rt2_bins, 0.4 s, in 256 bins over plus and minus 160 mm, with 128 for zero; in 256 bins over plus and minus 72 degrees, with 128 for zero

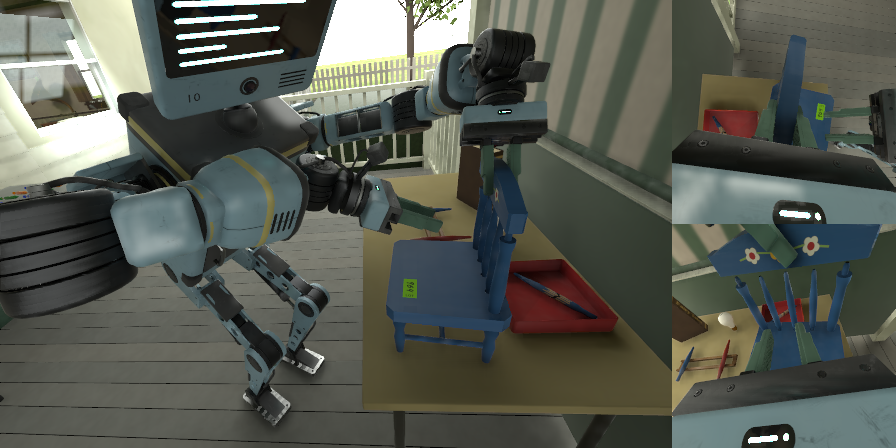R 580 10 248, 75 50 -43, 56 -83 1, 32. L 674 44 307, 20 -55 -81, -94 -35 0, 21. Base. Camera 723 -433 519, -53 68 -50, 82 55 -12

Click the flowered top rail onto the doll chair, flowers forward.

0 160 141 105 128 127 123 182 128 128 128 128 128 128 255 128 128 128
